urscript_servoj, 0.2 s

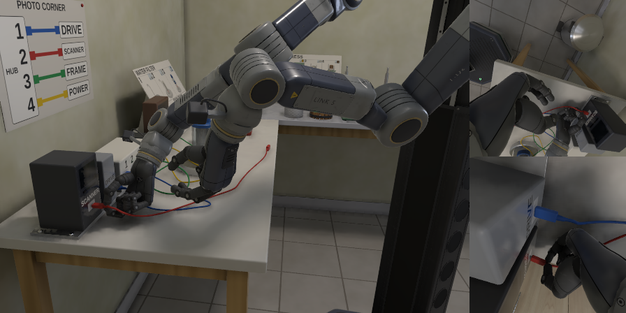R joints -11 61 118 51 -26 -55 70, 648 -277 50, 90 41 -16, -15 -6 -99, 0, tips 16 37 107, 19 54 109, 7 45 64, -10 42 58, -22 42 52. L joints -49 40 43 72 -2 -85 120, 555 -91 173, 35 -85 -39, 11 -38 92, 23, tips 15 -28 124, 24 -66 126, 6 -66 125, -10 -40 66, -22 -39 60. Torso joints 667. Base. Camera 798 488 433, -50 -80 -33, -85 52 2
servoj([-0.1834, 1.0639, 2.0520, 0.8975, -0.4469, -0.9598, 1.2157]) # right
rq_move(255) # right
set_thumb([0.016, 0.037, 0.107]) # right
set_index([0.019, 0.054, 0.109]) # right
set_middle([0.007, 0.045, 0.064]) # right
set_ring([-0.010, 0.042, 0.058]) # right
set_little([-0.022, 0.042, 0.052]) # right
servoj([-0.8503, 0.7042, 0.7534, 1.2503, -0.0330, -1.4879, 2.0865]) # left
rq_move(193) # left
set_thumb([0.015, -0.028, 0.124]) # left
set_index([0.024, -0.066, 0.126]) # left
set_middle([0.006, -0.066, 0.125]) # left
set_ring([-0.010, -0.040, 0.066]) # left
set_little([-0.022, -0.039, 0.060]) # left
set_torso([0.667])
set_base([0.000, 0.000, 0.0000])

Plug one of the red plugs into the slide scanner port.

servoj([-0.1569, 1.0644, 2.0365, 0.8660, -0.4589, -0.9482, 1.2322]) # right
set_thumb([0.020, 0.055, 0.096]) # right
set_index([0.023, 0.036, 0.097]) # right
set_ring([-0.010, 0.043, 0.056]) # right
set_little([-0.021, 0.041, 0.052]) # right
servoj([-0.8472, 0.7081, 0.7523, 1.2414, -0.0352, -1.4844, 2.0863]) # left
rq_move(192) # left
set_middle([0.007, -0.067, 0.126]) # left
set_base([0.000, 0.000, -0.0004])
